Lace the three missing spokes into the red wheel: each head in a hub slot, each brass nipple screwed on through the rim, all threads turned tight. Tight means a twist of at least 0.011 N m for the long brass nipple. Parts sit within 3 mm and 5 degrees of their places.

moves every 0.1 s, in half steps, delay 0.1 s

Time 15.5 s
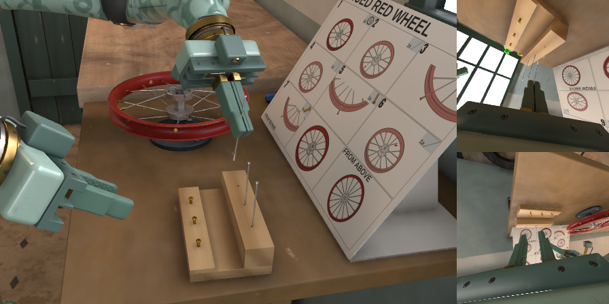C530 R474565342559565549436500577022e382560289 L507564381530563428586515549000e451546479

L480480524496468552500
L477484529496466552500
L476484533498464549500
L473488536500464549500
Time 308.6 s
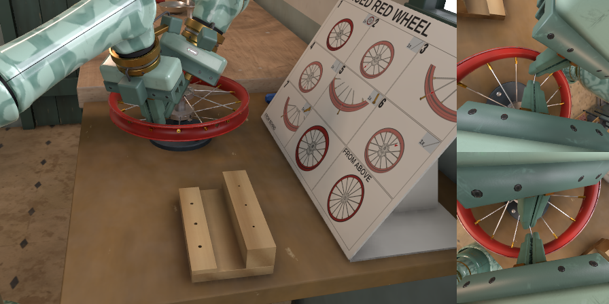C530 R474582417512594533595499467003e421548346 L475580424460586468409466523000e448526494

L504500497481512449500
L503500495481512449500
L503500495481512449500
L503500495481512449500
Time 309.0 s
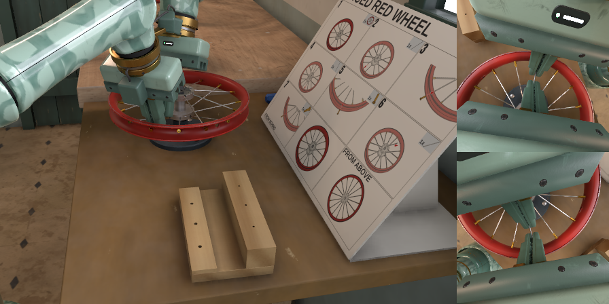C530 R474582417512594533595499467003e421548346 L476580424492591459406507533000e443527508

L505500495481512449500
L503498495480512449500
L503498495480512451500e469518541
L503498495483510458500
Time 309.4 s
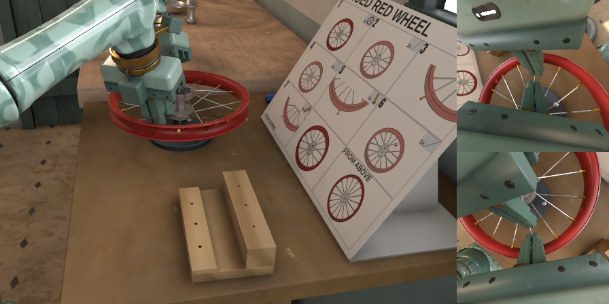C530 R474582417512594533595499467003e421548346 L477580423523581446420547537000e436531519

L501498496487508468510
L501500496492504481500
hold
hold
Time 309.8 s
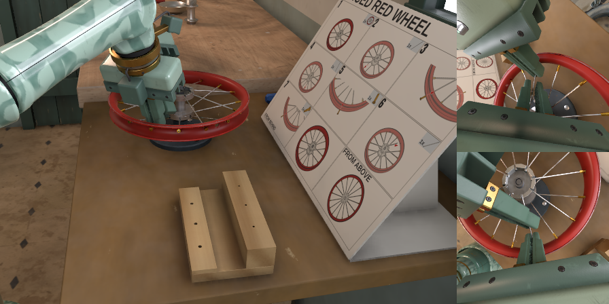C530 R474582417512594533595499467003e421548346 L478579423538568437437569536010e431534524

L500500500504498507500
L498502502515490536500
L496504503526484566500
L493504504535480591500
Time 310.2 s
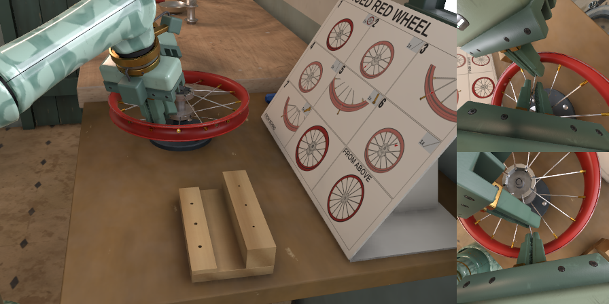C530 R474582417512594533595499467003e421548346 L478580423532574441429560537010e433532522

L489502504537476605500
L486498501538476609500
L488494500538476607500
L490492500534478597500
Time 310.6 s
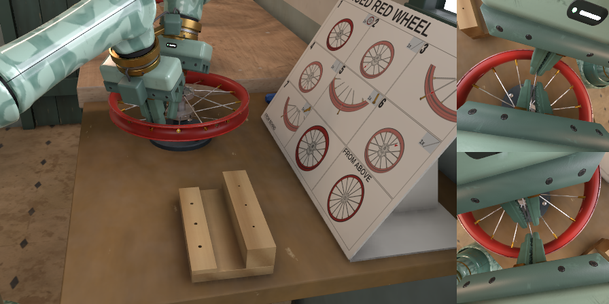C530 R474582417512594533595499467003e421548346 L476581424477590464405487529010e446526502

L492492500528482580490
L493494497516490548500
hold
hold
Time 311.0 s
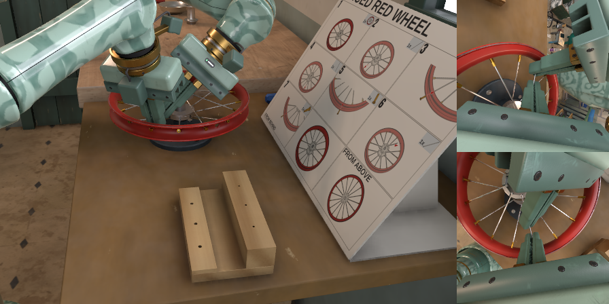C530 R474582417512594533595499467003e421548346 L475579424433569473426433510000e452529479

L498500498501500496500
L498502498497502486500
L500502498491506473500
L500504498486510460500
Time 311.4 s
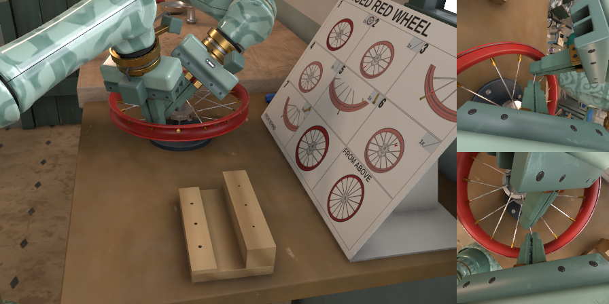C530 R474582417512594533595500467003e421548346 L475579424435571473424435511000e452529480

L502504498484512452500
L502504498483512448500
L503502495481512447500e477490570
L503502495481512449500
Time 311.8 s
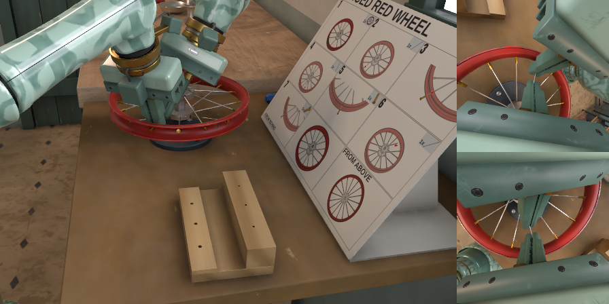C530 R474582417512594533595500467003e421548346 L475580424460586468409466523000e448526494

L503502495481512449500
L503502495481512449500
L503502495481512449500
L503502495481512449500
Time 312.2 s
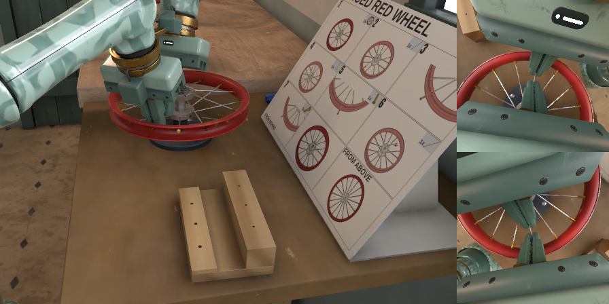C530 R474582417512594533595499467003e421548346 L476580424492591459406507533000e443526508

L505500495481512449500
L505500495480512449500
L505500493480512449500e469518541
L503500493483510456500
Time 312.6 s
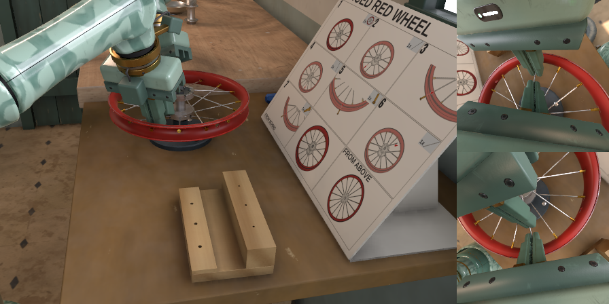C530 R474582417512594533595499467003e421548346 L477579423522581446420547537000e436529519

L501500494487508468510
L501500494494504481500
hold
hold
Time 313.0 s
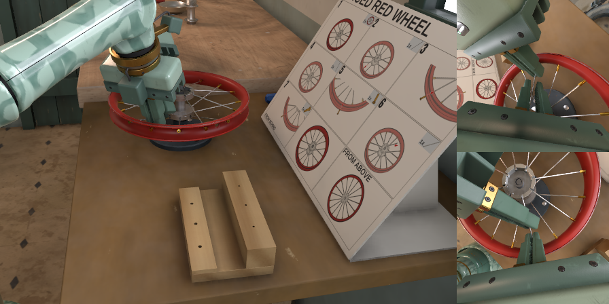C530 R474582417512594533595499467003e421548346 L478579422538568437437569536010e432532524

hold
hold
hold
L499504504513492534500
L498506509527482572500
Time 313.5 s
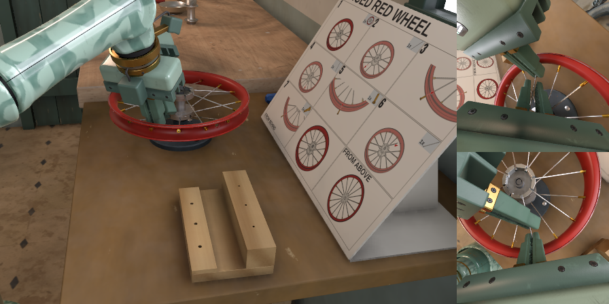C530 R474582417512594533595499467003e421548346 L478579422538568437437569536010e432533524

L493502506535478595500
L488500502539476604500
L486498501538476609500
L486494501536476607500
